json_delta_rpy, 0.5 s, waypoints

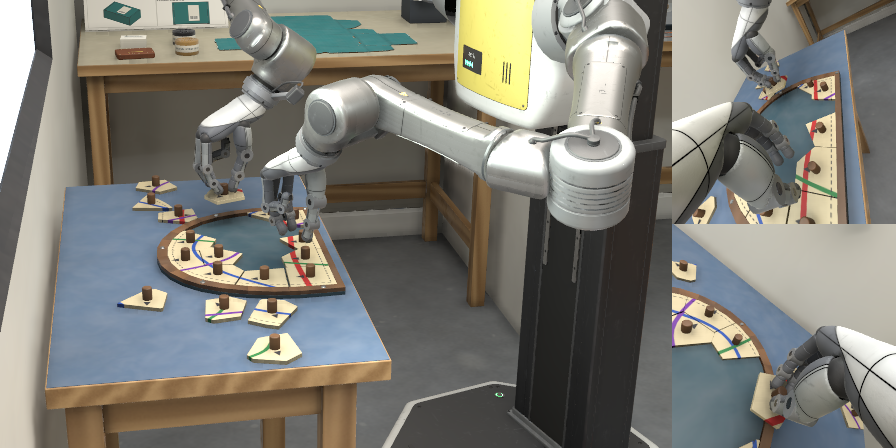R 575 -82 71, 0 1 -100, 98 -20 0, 6, tips 17 40 134, 26 63 135, 6 61 135, -11 45 64. L 546 143 70, -1 0 -100, -30 95 0, 30, tips 15 -28 134, 26 -74 135, 7 -74 136, -11 -43 71. Base. Camera 1172 1553 679, -41 -84 -36, -90 44 1

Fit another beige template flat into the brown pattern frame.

{"right": {"position": {"x": -17.1, "y": 122.5, "z": -5.1}, "rotation": {"roll": -0.4, "pitch": -0.1, "yaw": -38.3}, "grip": 0.00, "thumb": {"thumb_x": -1.1, "thumb_y": 4.7, "thumb_z": -0.8}, "index": {"index_x": -0.9, "index_y": -3.0, "index_z": -0.9}, "middle": {"middle_x": -0.1, "middle_y": -2.5, "middle_z": -1.1}, "ring": {"ring_x": 0.0, "ring_y": 0.0, "ring_z": -0.1}}, "left": {"position": {"x": 67.0, "y": 117.1, "z": -0.6}, "rotation": {"roll": 0.0, "pitch": -0.4, "yaw": 32.2}, "thumb": {"thumb_x": -0.3, "thumb_y": 0.4, "thumb_z": 0.2}, "index": {"index_x": 0.2, "index_y": 0.0, "index_z": 0.0}, "middle": {"middle_x": 0.0, "middle_y": 0.1, "middle_z": 0.0}, "ring": {"ring_x": 0.0, "ring_y": 0.0, "ring_z": -0.8}}}
